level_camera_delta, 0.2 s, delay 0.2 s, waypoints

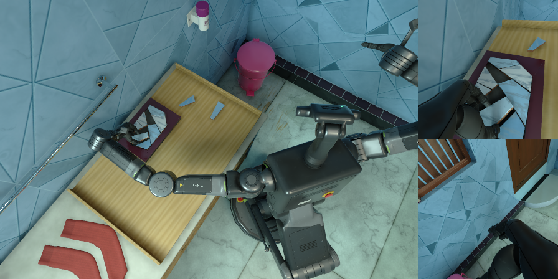R 608 736 618, -19 59 78, 96 29 2, 96, tips 15 -12 123, 21 106 124, 4 106 125, -13 107 122, -28 104 102. L -370 1049 386, 42 90 -13, 13 -20 -97, 21, tips 15 -21 125, 15 -70 126, 7 -45 63, -10 -43 56, -22 -42 51. Base. Camera 1103, -3 94 33, 100 3 0

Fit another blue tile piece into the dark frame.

R500500500500500500500 L500505499500500500486t501485497i502515496m500500500r500501500l501501501 B500500500
